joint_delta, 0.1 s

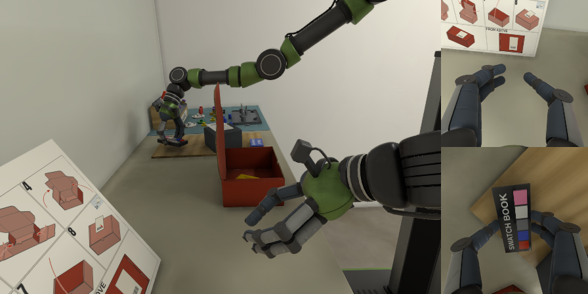R joints 11 49 40 37 -71 105, 773 -302 53, 6 -4 -100, -57 -82 0, 46, tips 0 -31 145, 12 32 147, -12 33 146. L joints 46 -5 118 68 -100 43, 505 392 143, 85 0 -53, 0 -100 0, 30, tips 0 24 145, 12 -23 146, -12 -23 146. Torso joints 619. Base. Camera 536 726 399, 4 -93 -35, -100 -2 -6

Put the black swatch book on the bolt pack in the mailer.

R500469663480398569485t500519494i500482496m500486497 Lt500499500i500500500m500500500
